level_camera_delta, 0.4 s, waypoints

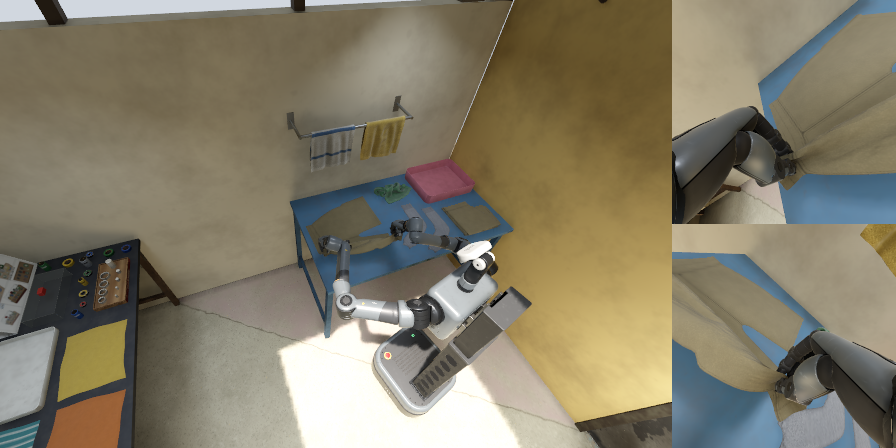R 406 1321 1081, 1 100 0, -42 0 91, 0, tips 16 42 123, 25 58 123, 6 56 126, -13 52 121. L 10 1380 1007, 1 100 1, 42 0 -91, 2, tips 17 -33 124, 24 -50 125, 6 -52 125, -13 -48 121. Base. Camera 1469, 3 75 66, 100 -5 0

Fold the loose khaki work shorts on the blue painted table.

R482465545500499500500t506537478i498482492m500484492r500500500 L491481523500499500498t506457478i498526487m500514492r500500500 B500500499
